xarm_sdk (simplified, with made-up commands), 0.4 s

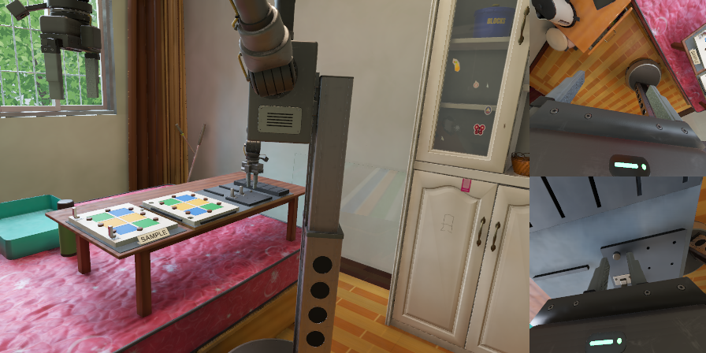R 169 -639 842, 0 0 -100, -81 59 0, 32. L 420 506 1311, 0 0 -100, 0 -100 0, 110. Base. Camera 45 1178 1337, 3 -97 -24, -100 -4 5
right.set_servo_cartesian([169.4, -638.5, 842.3, -180.0, 0.1, -126.1])
right.set_gripper_position(244)
left.set_servo_cartesian([419.8, 506.5, 1311.4, 180.0, 0.0, 0.0])
left.set_gripper_position(850)
base.move(0.0, 0.0, 0.0)

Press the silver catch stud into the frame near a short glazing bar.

right.set_servo_cartesian([170.8, -638.0, 826.1, -180.0, 0.0, -126.0])
left.set_servo_cartesian([420.3, 506.3, 1311.3, 180.0, 0.0, 0.0])
base.move(-0.1, 0.0, 0.0)
